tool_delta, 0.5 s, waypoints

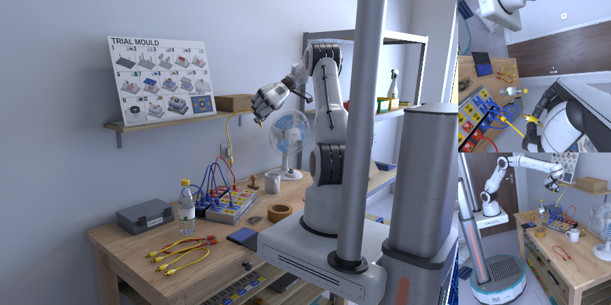R 115 238 1448, -62 75 24, -40 -3 -92, 2, tips 28 47 155, 26 77 156, 9 64 89, -14 61 80, -32 60 72. Base. Camera 641, 0 25 97, 100 0 0

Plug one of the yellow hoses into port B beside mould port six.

R552496559501500499498t504532482i507473480m500500500r500500500l501500500 B500500500
